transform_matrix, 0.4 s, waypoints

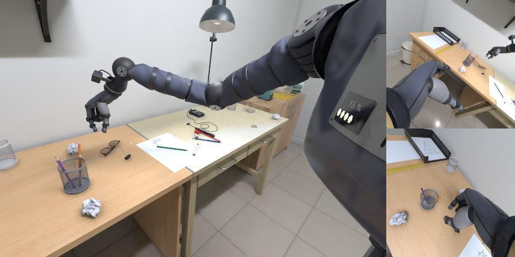R 635 -395 204, -6 22 -97, 97 -24 -11, 10, tips 15 29 124, 16 65 125, 7 43 74, -10 40 66, -22 39 60. L 366 55 221, 3 -88 -48, -100 -7 7, 96, tips 15 12 123, 21 -106 124, 4 -106 125, -13 -107 122, -28 -104 102. Camera 319 191 506, -1 -90 -43, -100 -2 6
right matrix: 0.255 0.965 -0.059 0.635 0.947 -0.237 0.216 -0.395 0.194 -0.111 -0.975 0.204; gripper: 0.010; thumb: 0.015 0.029 0.124; index: 0.016 0.065 0.125; middle: 0.007 0.043 0.074; ring: -0.010 0.040 0.066; little: -0.022 0.039 0.060
left matrix: 0.094 -0.995 0.028 0.366 -0.474 -0.070 -0.878 0.055 0.876 0.070 -0.478 0.221; gripper: 0.096; thumb: 0.015 0.012 0.123; index: 0.021 -0.106 0.124; middle: 0.004 -0.106 0.125; ring: -0.013 -0.107 0.122; little: -0.028 -0.104 0.102

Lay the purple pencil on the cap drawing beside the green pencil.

right matrix: -0.085 0.991 -0.107 0.702 0.963 0.110 0.248 -0.326 0.257 -0.082 -0.963 0.218; index: 0.015 0.065 0.125; middle: 0.007 0.043 0.075; little: -0.022 0.039 0.059
left matrix: 0.094 -0.995 0.028 0.366 -0.473 -0.069 -0.878 0.055 0.876 0.070 -0.478 0.221
